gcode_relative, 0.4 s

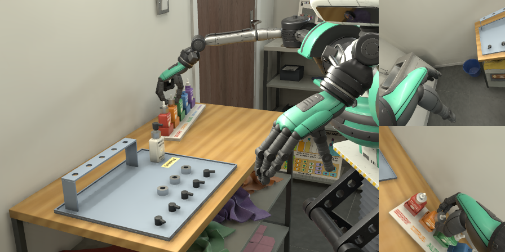R 467 -608 109, -1 0 -100, 98 -18 -1, 22, tips 15 28 124, 24 64 125, 6 66 125, -10 40 60, -21 40 54. L 370 364 274, 0 0 -100, -100 0 0, 96, tips 15 12 123, 21 -106 124, 4 -106 125, -13 -107 122, -28 -104 102. Base. Camera 653 1094 636, -14 -93 -34, -99 16 -3

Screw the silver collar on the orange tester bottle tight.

T1 G91 G1 X-0.4 Y0.1 Z-0.6 A-0.3 B-0.2 C-39.4 S7.2
T1 M100 (ring) 0.1 0.5 -1.2
T1 M100 (little) -0.8 0.9 -2.4
